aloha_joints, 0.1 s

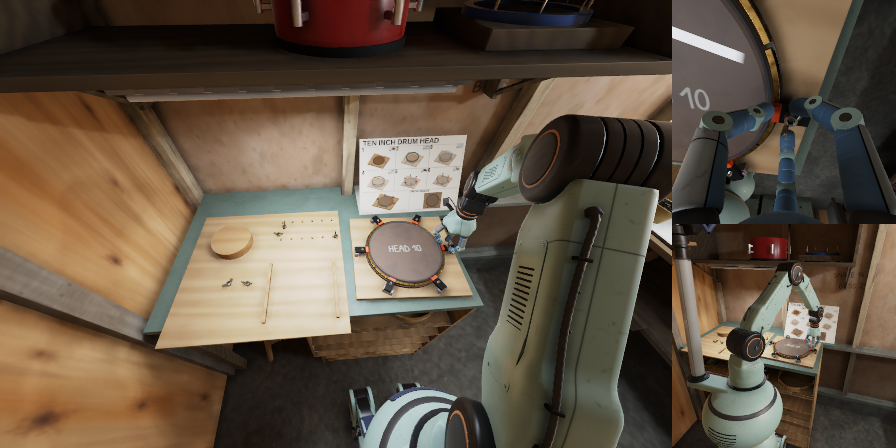R joints 25 37 96 5 41 85, 466 -222 66, -1 0 -100, -38 -92 0, 27, tips 0 -20 147, 20 4 146, -19 16 148. Torso joints 281. Base. Head -5 50. Camera 49 204 707, 64 -6 -77, -9 -100 0
[0.430, 0.637, 1.669, 0.084, 0.724, 1.475, 0.19, 0.000, -0.020, 0.147, 0.020, 0.004, 0.146, -0.019, 0.016, 0.148, 0.281, 0.000, 0.000, 0.000, -0.088, 0.872]

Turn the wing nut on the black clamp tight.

[0.432, 0.620, 1.686, 0.080, 0.724, 1.127, 0.19, 0.000, -0.020, 0.147, 0.019, 0.027, 0.148, -0.012, -0.005, 0.141, 0.281, 0.000, 0.000, 0.000, -0.086, 0.872]
